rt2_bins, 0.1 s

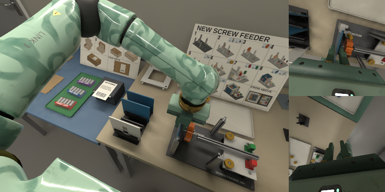R 377 -459 1060, 0 0 -100, -78 -62 0, 22. L 400 7 949, -1 1 -100, 1 -100 -1, 15. Base. Camera 132 30 1384, 59 26 -76, 39 -92 0

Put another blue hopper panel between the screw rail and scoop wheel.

0 128 128 128 128 128 128 205 128 128 140 128 128 127 221 128 128 128
